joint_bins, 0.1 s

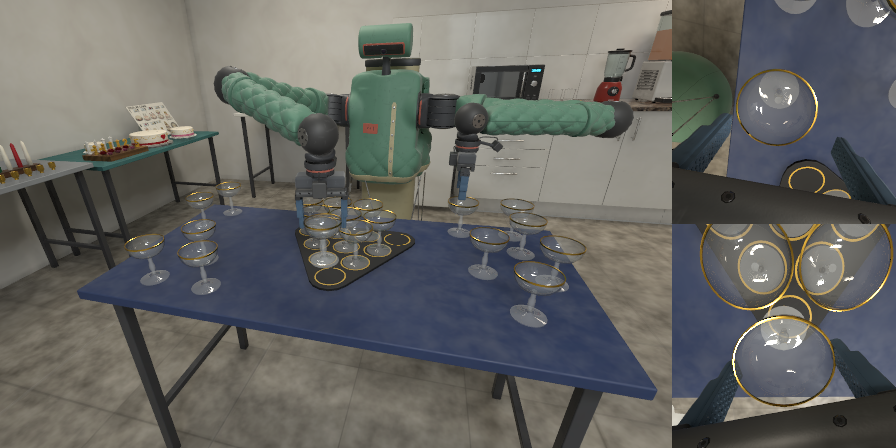R joints 106 21 -110 80 -73 79 41, 890 -9 883, 0 0 -100, -24 97 0, 90. L joints 90 72 -85 135 -87 93 -26, 541 319 871, 1 -1 -100, 100 1 1, 102. Torso joints 499. Base. Camera 1589 242 1220, -87 -27 -42, -28 96 -3

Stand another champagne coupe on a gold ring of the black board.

128 127 128 128 128 128 133 200 127 130 128 129 128 128 127 236 128 128 128 128
